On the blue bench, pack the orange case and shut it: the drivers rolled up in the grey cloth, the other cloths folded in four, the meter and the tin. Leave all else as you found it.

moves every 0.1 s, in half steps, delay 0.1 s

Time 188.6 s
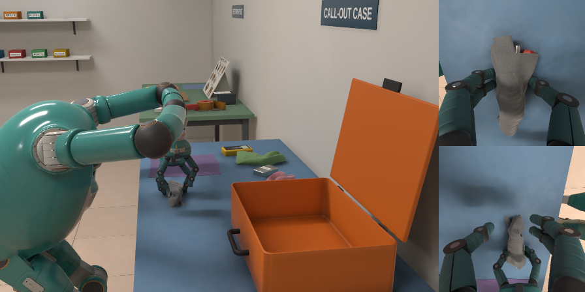C516 R466633613500600500401500487060t500461646i512538647m488538647e458577538 L459651647500600500599500513050t500535646i512467647m488468647e448579720

Lt500488500i500512500m500512500
L500502500t500498500i500502500m500501500
Lt500493498i500505499m500505499
Lt500491497i500506498m500506498
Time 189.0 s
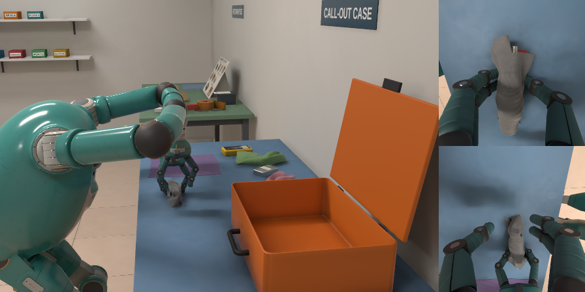C516 R466633613500600500401500487060t500461646i512538647m488538647e458577538 L459650647500600500599500513037t500529646i512474647m488475647e448579720

hold
L500500500
hold
L500502500
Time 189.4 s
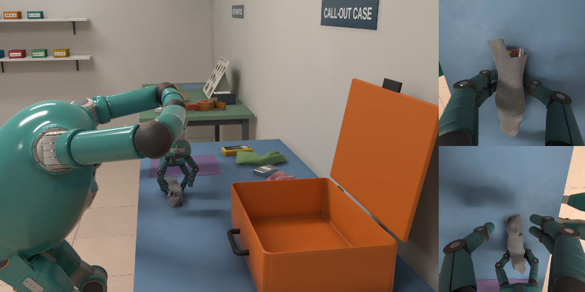C516 R466633613500600500401500487060t500461646i512538647m488538647e458577538 L459651647500600500599500514027t500523644i512478646m488478646e448579720

Lt500497500i500502500m500503500
Li500502500
Lt500498500i500502500m500503500
L500502500t500497500i500503500
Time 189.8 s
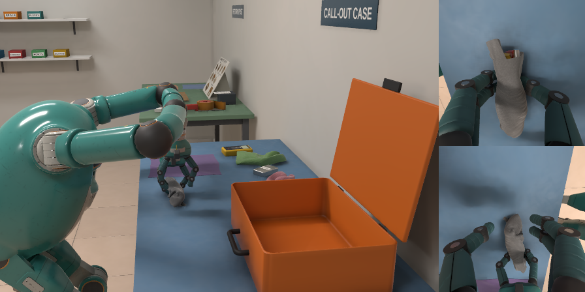C516 R466633613500600500401500487060t500461646i512538647m488538647e458577538 L459651647500600500599500513022t500520644i512480646m488481646e448579720

Lm500503500
Li500503500
Lt500496499m500503499
L500500500i500504499m500503499
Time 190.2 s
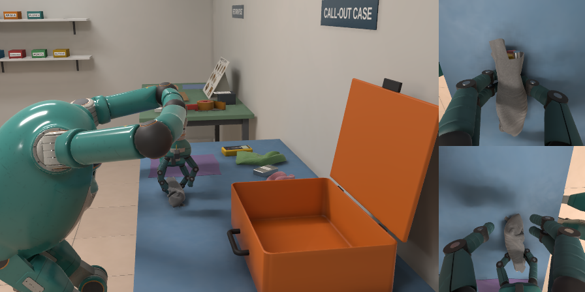C516 R466633613500600500401500487060t500461646i512538647m488538647e458577538 L459651647500600500599500513021t500519645i512481646m488482646e448579720

hold
L500502500
hold
hold
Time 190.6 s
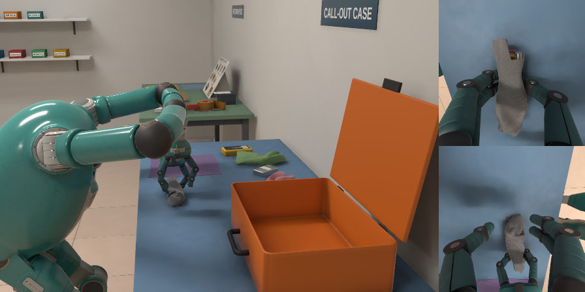C516 R466633613500600500401500487060t500461646i512538647m488538647e458577538 L459651647500600500599500513020t500519645i512482646m488483646e448579720

L500498500
L500496500
L500494500
L500492500
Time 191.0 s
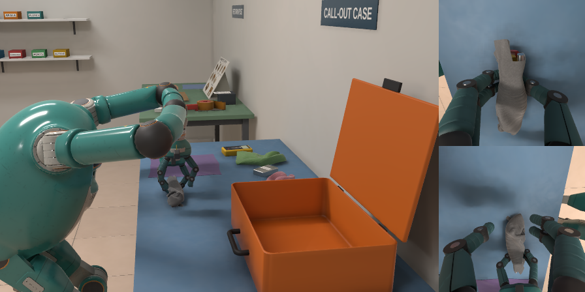C516 R466633613500600500401500487060t500461646i512538647m488538647e458577538 L459650647500600500599500513020t500519645i512482646m488483646e448579720

L500488500
L500486500
L498482500
L496478500
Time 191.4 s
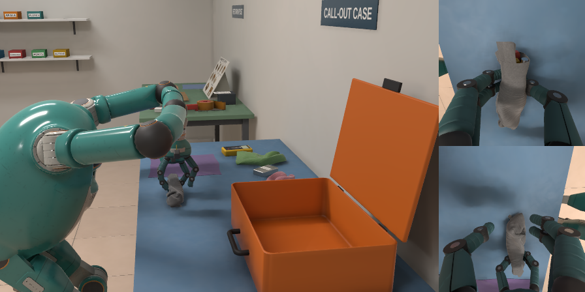C516 R466633613500600500401500487060t500461646i512538647m488538647e458577538 L459648647500600500599500513019t500519645i512482646m488483646e448578720

L496476500
L496476500
L496478500
L496478498
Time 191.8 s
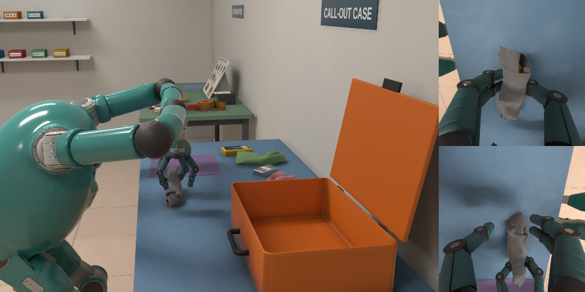C516 R466633613500600500401500487060t500461646i512538647m488538647e458577538 L458643647500600500599500513018t500518645i512482646m488483646e447575720

L496476498t500497499
L496476500m500503499
L496476500
L494478500
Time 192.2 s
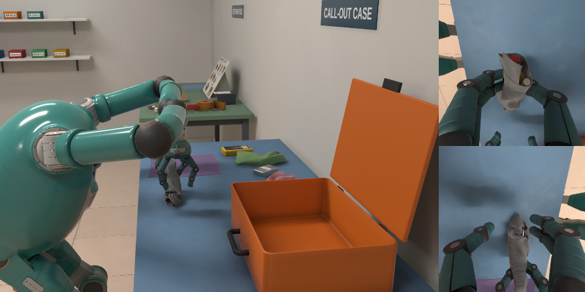C516 R466633613500600500401500487060t500461646i512538647m488538647e458577538 L457638646501600500599499514018t500518645i512483646m488483646e447573720

L494478500m500502500
L496478500
L498486500
Lt500497499
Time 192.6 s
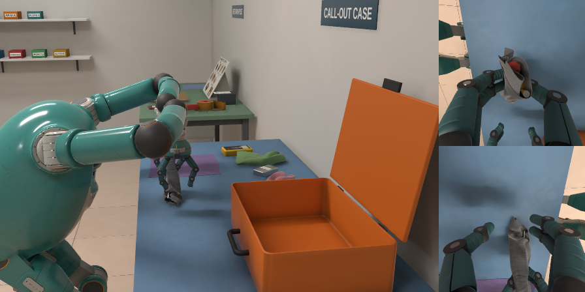C516 R466633613500600500401500487060t500461646i512538647m488538647e458577538 L456633646501600500599499513017t500518644i512483646m488484646e446570720

Lm500502499
hold
hold
Li500503500
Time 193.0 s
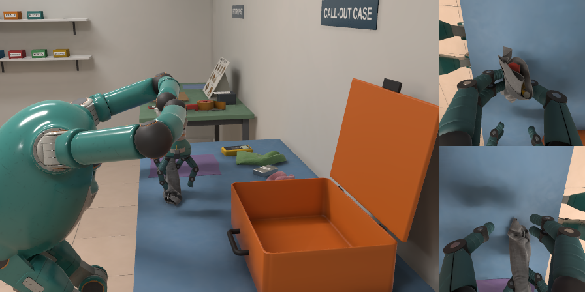C516 R466633613500600500401500487060t500461646i512538647m488538647e458577538 L456633646500600500599500514017t500518644i512483646m488485646e446570720

hold
L500500508
L499500518
L499498524
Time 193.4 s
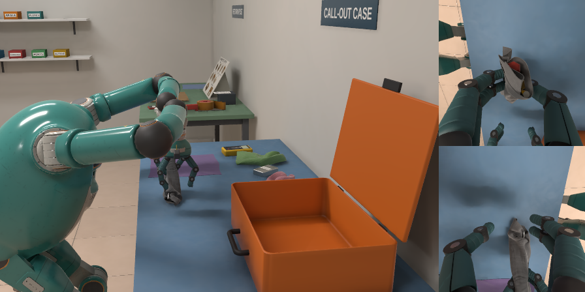C516 R466633613500600500401500487060t500461646i512538647m488538647e458577538 L456633647500600500599500514017t500518644i512483646m488485646e446570721

L499498524i500503499
L499500524500500502500
L499500522
L499500524
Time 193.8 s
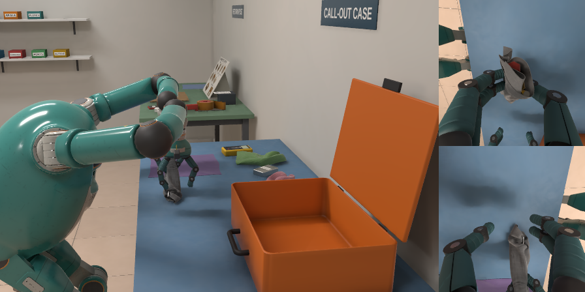C516 R466633613500600500401500487060t500461646i512538647m488538647e458577538 L455633653500600500599500514016t500518644i512483646m488485646e444570726

L499498524
L501498524
L499500522e487494521
L499500522
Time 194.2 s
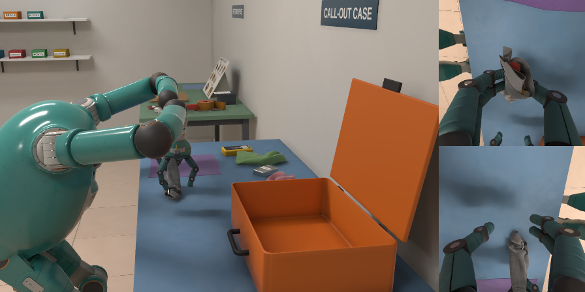C516 R466633613500600500401500487060t500461646i512538647m488538647e458577538 L455633658500600500599501514016t500518644i512483646m488485646e441571731

L499498522500502500500
L499498524
L501500524
L507504518
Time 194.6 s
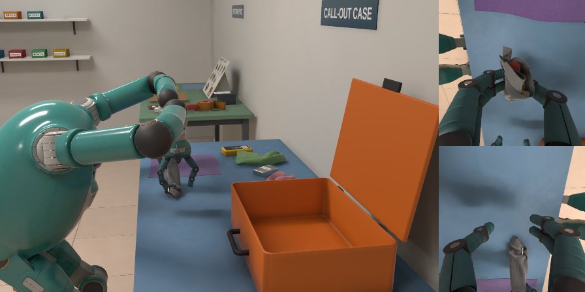C516 R466633613500600500401500487060t500461646i512538647m488538647e458577538 L455633663500600500599500513016t500518644i512483646m488485646e438570735

L513508513
L519510509
L519510509
L519510509
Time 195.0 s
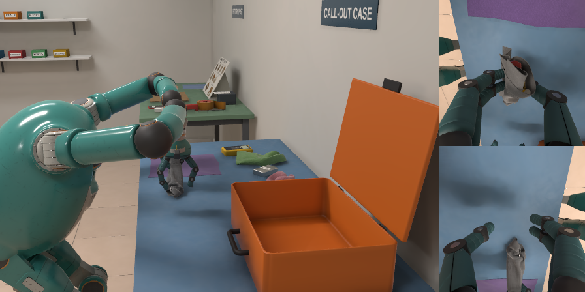C516 R466633613500600500401500487060t500461646i512538647m488538647e458577538 L458634666499600500599501513016t500518644i512483646m488485646e437572738

L519510509
L517510509
L517510509t500497499
L518510507m500502500
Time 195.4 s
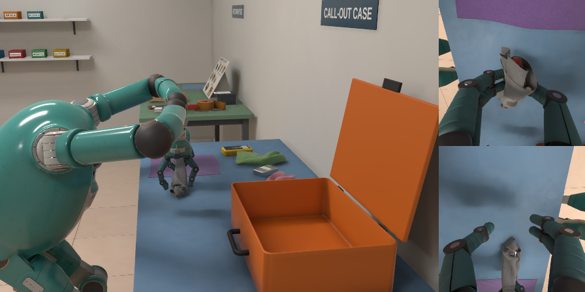C516 R466633613500600500401500487060t500461646i512538647m488538647e458577538 L462637668499600500599501513016t500518644i512483646m488485646e437574738

L518508505
L518510503
L518510503i500503499
L518510503t500496499
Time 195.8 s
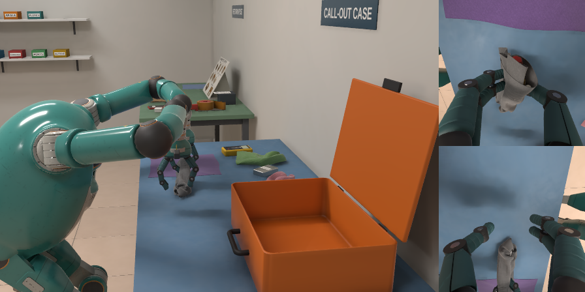C516 R466633613500600500401500487060t500461646i512538647m488538647e458577538 L466639669499600500599501513016t500517644i512483646m488485646e438575738

L518510505i500503499
L518510505
L518510503i500502500m500503499
L518510503
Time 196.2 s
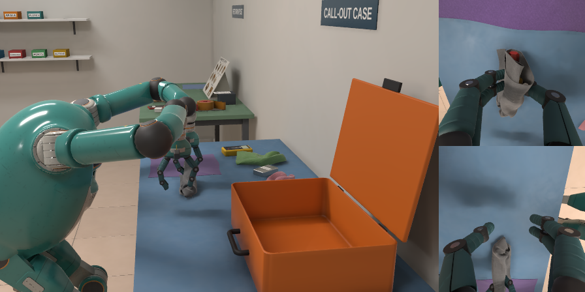C516 R466633613500600500401500487060t500461646i512538647m488538647e458577538 L470641670499600500599501513012t500515644i512486645m488485646e439577738

L518510503t500498500
L516510503
L516510503i500501500
L516510503t500498500m500503500
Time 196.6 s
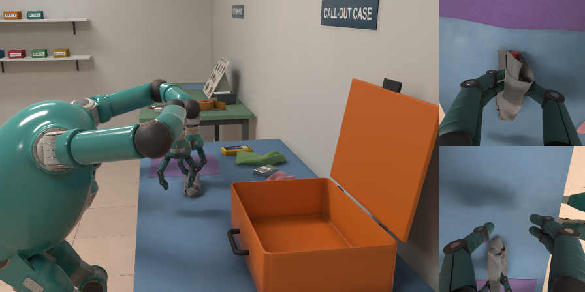C516 R466633613500600500401500487060t500461646i512538647m488538647e458577538 L474644670499600500599501513009t500514644i512487645m488486646e439579737

L518510503i500501500
L516512501i500501500
L516512501t500498500i500502500m500503499
Lm500503499
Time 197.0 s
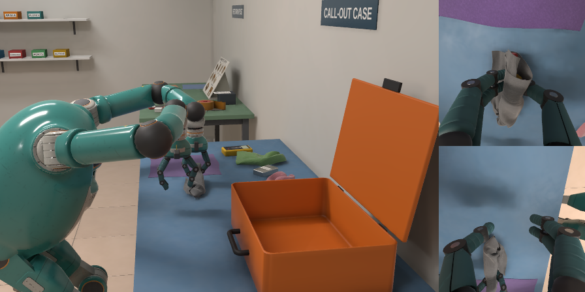C516 R466633613500600500401500487060t500461646i512538647m488538647e458577538 L477646671499600500599501513007t500512644i512488645m488488646e440580736

Lt500498499i500502500m500503499
Lt500498499m500503499
Lt500498499m500503499
L502500500i500501500
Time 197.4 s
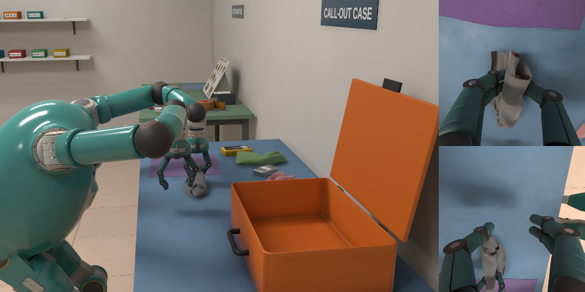C516 R466633613500600500401500487060t500461646i512538647m488538647e458577538 L478647671499600500599501513004t500511644i512490645m488489646e441581736

L502502500
L502504500
L502506500t500498500
L502506500e500496500
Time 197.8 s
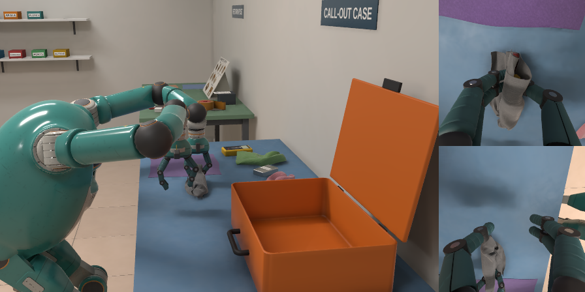C516 R466633613500600500401500487060t500461646i512538647m488538647e458577538 L479647671500600500599500513004t500511644i512491645m488489646e441581736

L502506500
L498500500i500501500m500503500
hold
Li500502499m500503499
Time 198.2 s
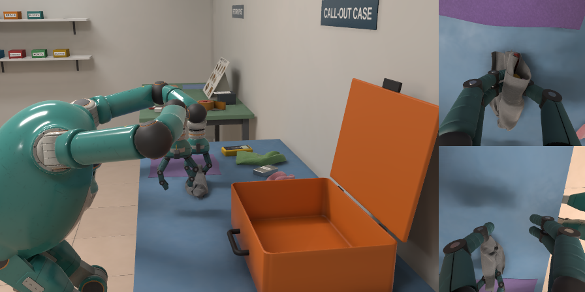C516 R466633613500600500401500487060t500461646i512538647m488538647e458577538 L479647671500600500599500513003t500510644i512490646m488489646e441580735

Lt500498500m500504499
hold
hold
Lt500497499i500502500
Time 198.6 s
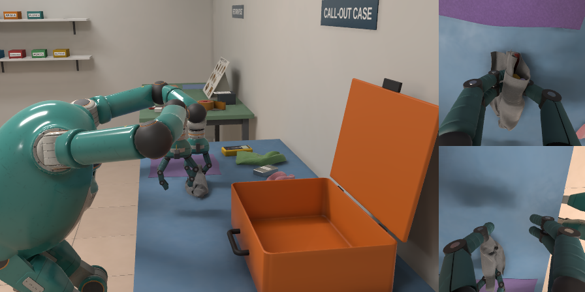C516 R466633613500600500401500487060t500461646i512538647m488538647e458577538 L479647671500600500599500513003t500510644i512491645m488490646e441580735

hold
hold
hold
hold
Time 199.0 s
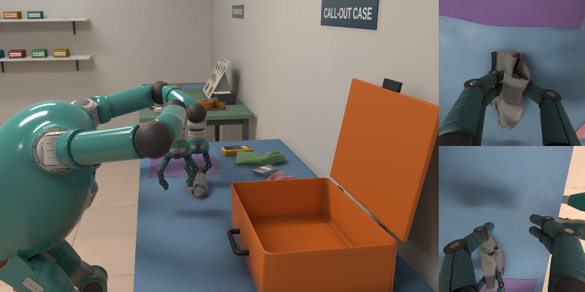C516 R466633613500600500401500487060t500461646i512538647m488538647e458577538 L478647671500600500599500513002t500510644i512491645m488490646e441580735

hold
Lt500500499i500499500m500501499
Lt500513502i500486502m500488501
Lt500530502i500470502m500472501
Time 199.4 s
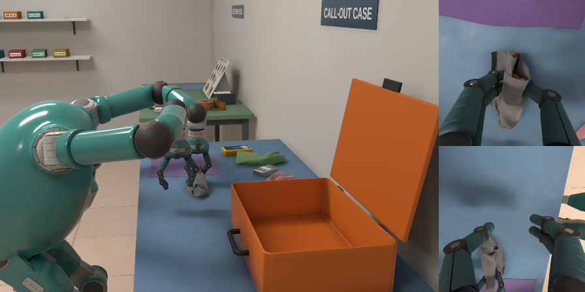C516 R466633613500600500401500487060t500461646i512538647m488538647e458577538 L478647671500600500599500513003t500510644i512491646m488490646e441580735

Lt500534501i500470501m500470501
Li500475499m500475499
Li500486499
Lm500493499
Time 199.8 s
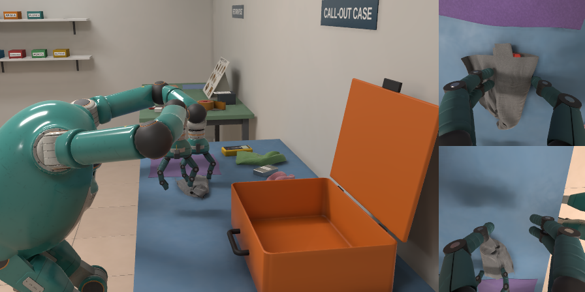C516 R466633613500600500401500487060t500461646i512538647m488538647e458577538 L478647671500600500599500513067t500544646i512459647m488459647e441580735

Lt500502500
L500500502
hold
hold
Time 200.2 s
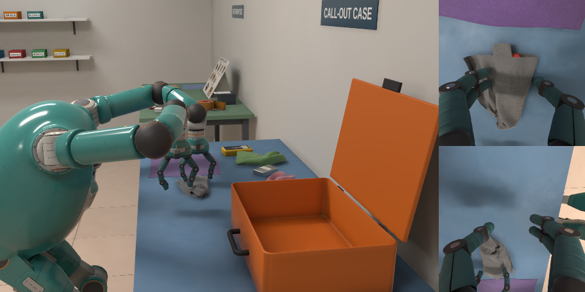C516 R466633613500600500401500487060t500461646i512538647m488538647e458577538 L478647671500600500599500513074t500546645i512455647m488455647e441580735

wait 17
R502498504 L500490500
R502498508 L500480502500498500500
R501498510 L500476502
R503498510 L500478502
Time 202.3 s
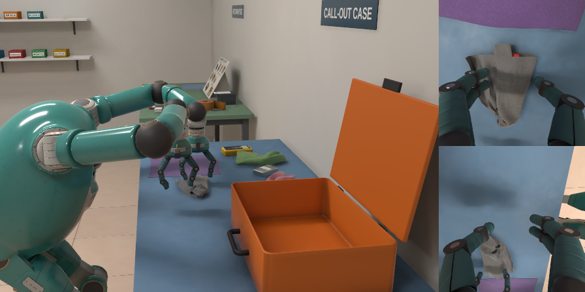C516 R466633614500600500401500487060t500461646i512538647m488538647e458577539 L478645671500600500599500513074t500546645i512455647m488455647e441579736

R503498510 L500480502
R504498508 L500478502
R504496508 L500478502
R503496510 L500478502
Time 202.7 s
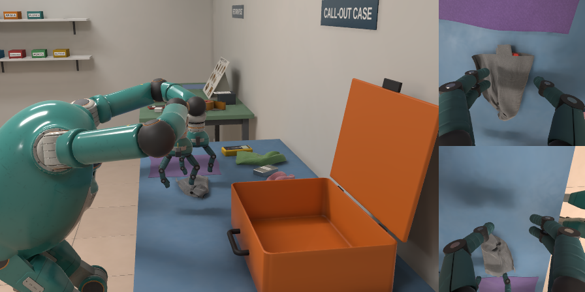C516 R467632616500600500401500487060t500461646i512538647m488538647e460577541 L478640672500600500599500514074t500546645i512455647m488455647e440577736

R501498510 L498478502
R503498510 L498478504
R507496518 L491482513
R510494527 L483484523
